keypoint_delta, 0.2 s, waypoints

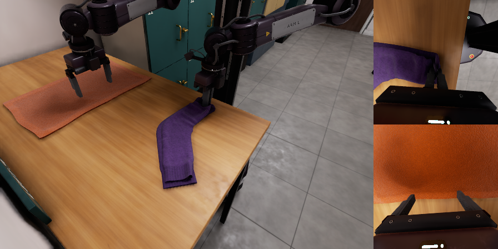R -312 365 587, -4 100 3, 59 0 80, 108. L 77 411 561, -4 100 -4, 64 6 76, 6. Base. Camera 1227, 1 68 73, 100 -2 0

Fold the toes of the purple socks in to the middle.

R500500500 L501504501499500496506501504 B500500500
